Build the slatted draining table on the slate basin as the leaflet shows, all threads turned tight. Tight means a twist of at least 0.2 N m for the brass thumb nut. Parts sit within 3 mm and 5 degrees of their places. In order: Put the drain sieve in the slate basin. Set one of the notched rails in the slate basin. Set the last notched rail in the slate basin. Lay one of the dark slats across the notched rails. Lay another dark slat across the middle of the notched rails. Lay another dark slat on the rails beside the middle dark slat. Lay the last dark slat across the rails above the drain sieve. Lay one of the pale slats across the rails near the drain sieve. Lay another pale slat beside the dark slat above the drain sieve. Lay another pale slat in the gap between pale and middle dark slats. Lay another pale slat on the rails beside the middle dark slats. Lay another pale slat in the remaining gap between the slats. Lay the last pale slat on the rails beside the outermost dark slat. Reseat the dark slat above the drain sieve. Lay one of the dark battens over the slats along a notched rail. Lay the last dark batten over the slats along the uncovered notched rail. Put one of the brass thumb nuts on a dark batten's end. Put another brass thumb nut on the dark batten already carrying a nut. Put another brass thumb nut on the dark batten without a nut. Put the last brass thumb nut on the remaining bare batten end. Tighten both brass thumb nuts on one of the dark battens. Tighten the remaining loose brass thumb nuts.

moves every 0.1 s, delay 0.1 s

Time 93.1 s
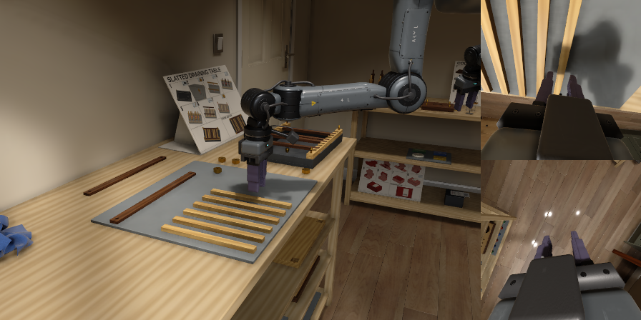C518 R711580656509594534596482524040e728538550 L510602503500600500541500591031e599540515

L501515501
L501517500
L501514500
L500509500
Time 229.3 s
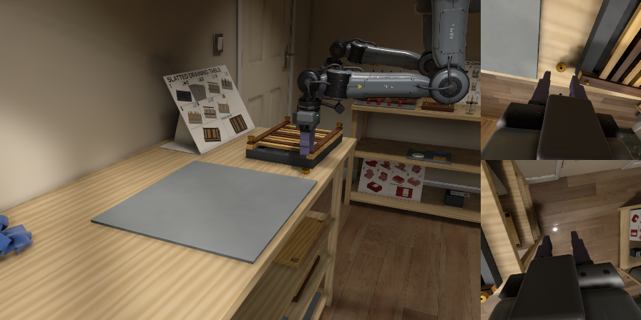C518 R587580719479594528541482590040e681538667 L550597562500600500539500592040e637539539

L500525499
L500524500
L500521500
L500515500
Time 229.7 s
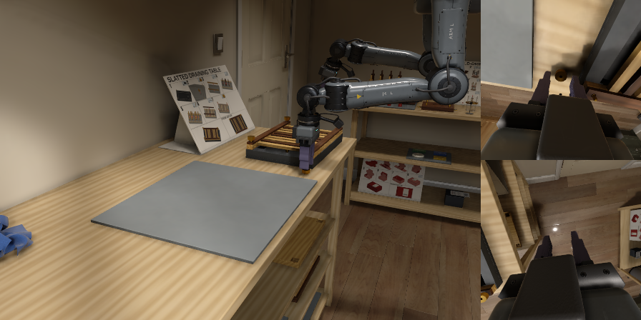C518 R587580719479594528541482590040e681538667 L550608562500600500539500592040e636540538

L500510500
hold
L500501500
hold
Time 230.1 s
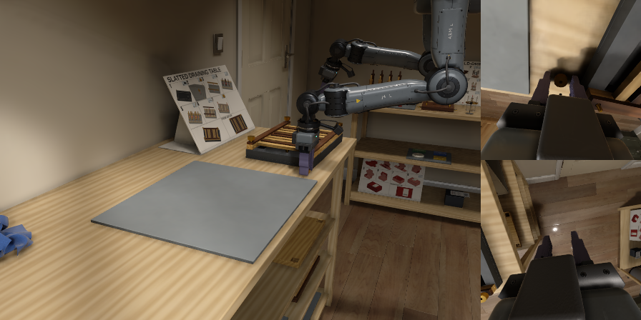C518 R587580720479594528541482590040e681538667 L550612561500600500539500592040e636540538

hold
L500500500500500500460
hold
hold
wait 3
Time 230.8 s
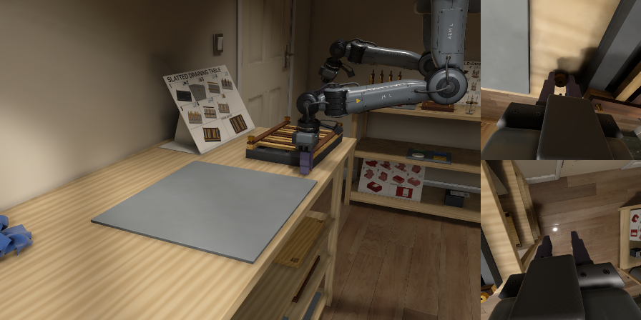C518 R587580719479594528541482590040e681538667 L550612562500600500539500592024e636540538

L500498500
L500494500
L500486500
L500477500
L500468500
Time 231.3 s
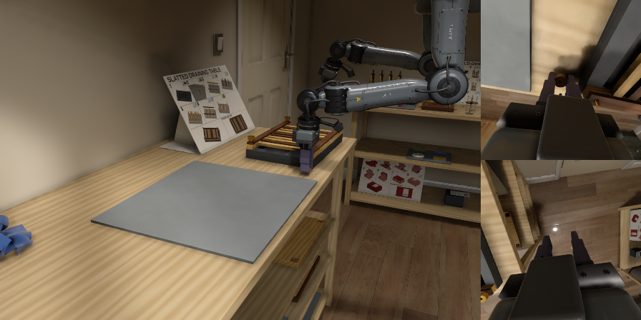C518 R587580720479594528541482590040e681538667 L550609562500600500539500592024e636540538

L500459502500500502500
L503460508501501502500
L508471517501502501500
L510485525500502500500
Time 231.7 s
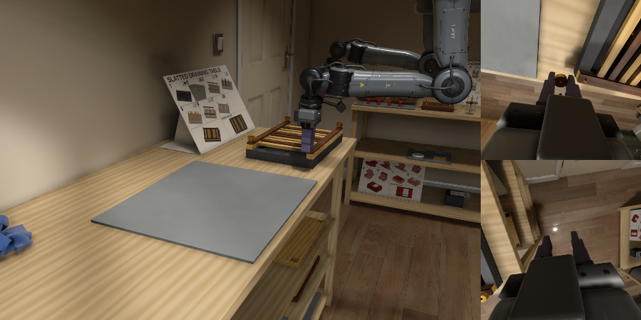C518 R587580719479594528541482590040e681538667 L550593563497600500539501592024e639539539

L512499527499502498500
L510508521
L505511511500501498500
L501508503
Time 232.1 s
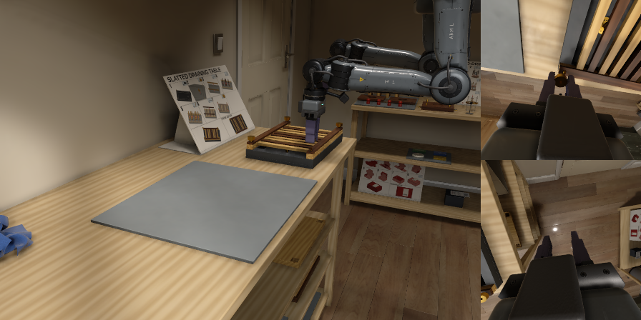C518 R587580720479594528541482590040e681538667 L555591573499600500542501591024e638539536

hold
hold
hold
L500501500
L500501501
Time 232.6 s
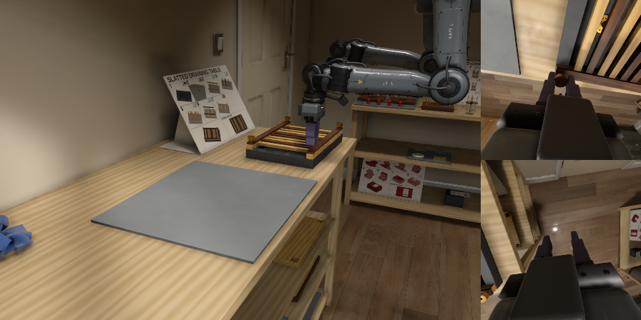C518 R587580719479594528541482590040e681538667 L555593574500600500542500591024e638539537

L500502501
L500503500
L500504500
L500505500
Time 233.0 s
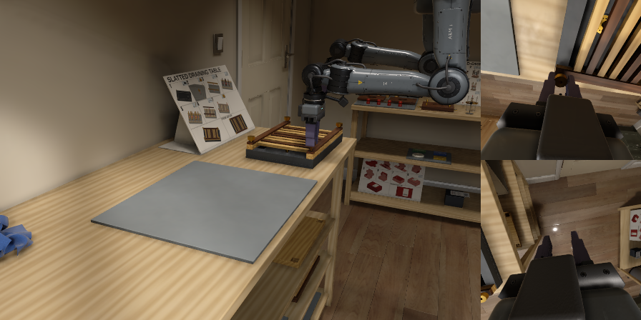C518 R587580720479594528541482590040e681538667 L555594575500600500542500591024e637539537

L500505500
L500503500
L500502500
L500503500
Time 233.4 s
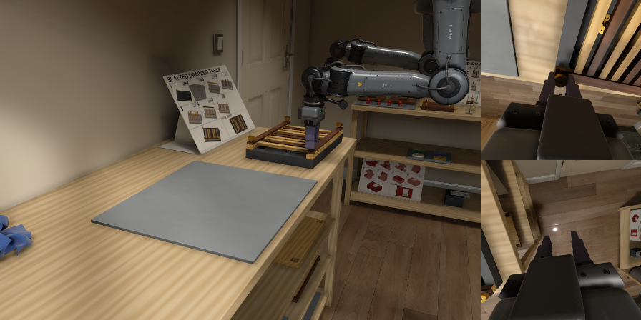C518 R587580719479594528541482590040e681538667 L555595575500600500542500591024e637539537

L500503500
hold
hold
L500500500
hold
hold
hold
L500500500500500500516
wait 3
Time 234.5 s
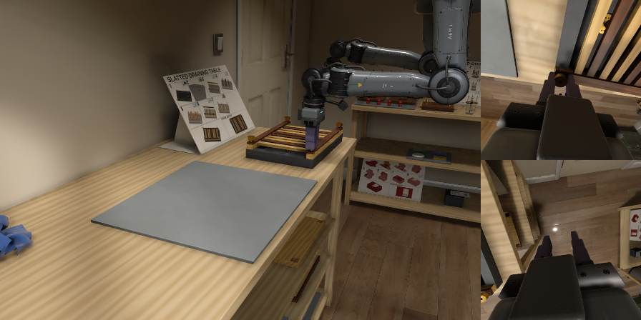C518 R587580719479594528541482590040e681538667 L555596575500600500543500591024e637539537

hold
hold
R500500499500499499500 L500500500500498500500
R500501497501495498500 L500501500500494500500
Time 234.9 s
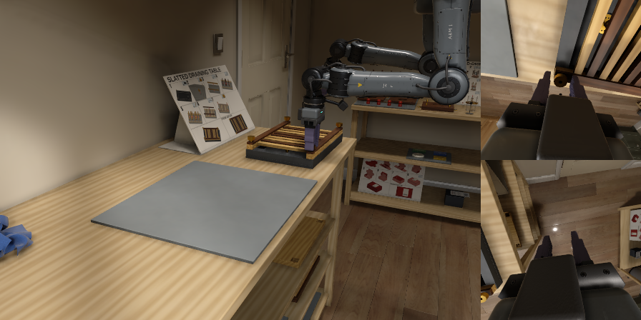C518 R587580719479594528541482590040e681538667 L555596575500600500543500591040e637539537

R500501494501489496500 L500501500500488500500
R501502489502481494500 L500500500500480500500
R501503482503473491500 L499500500500473500500
R502505475504463487500 L500500500500468500500
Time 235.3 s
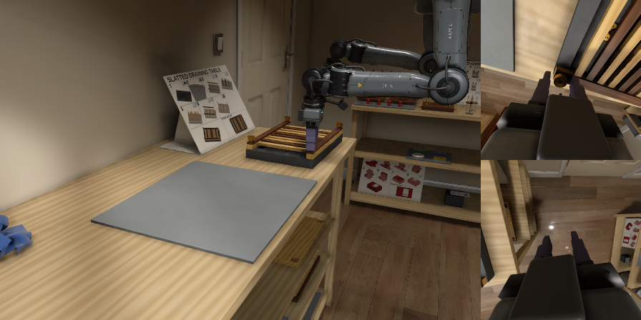C518 R587580717479594527524478595040e681538667 L555596575500600500525500597040e637539536

R502506472504456486500 L500500500500464500500
R502506470504453486500 L500500500500460501500
R502506470503452486500 L500500500500459500500
R502505470502451487500 L500500500500459500500
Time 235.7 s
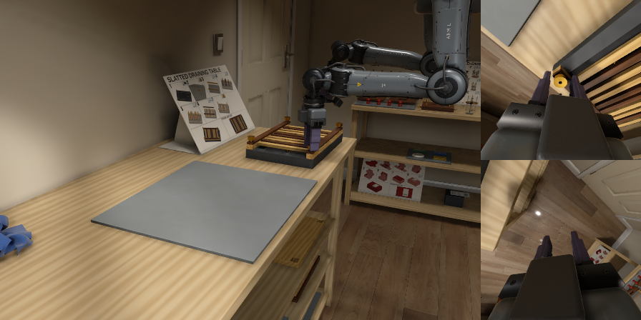C518 R588583705483596522459473587040e681538664 L555596575500600500470500595040e636539534

R501505469502451488500 L499499500500459500500
R502506469502451488500 L500499499500459500500
R502506470501451489500 L500500500500459500500
R502506470500451490500 L500500500500459500500
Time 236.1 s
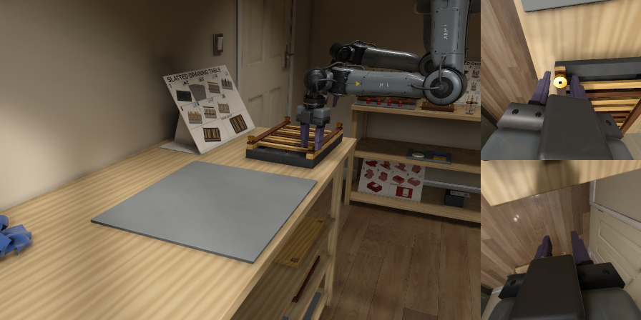C518 R589585691489598515407484532040e677539657 L555596574500600500419500559040e633540533

R502506470500451491500 L500500500500459500500
R502505470499450492500 L500500500500459500500
R502505469498450493500 L500500500500459500500
R501506468498450493500e493497480 L500500499499459500500
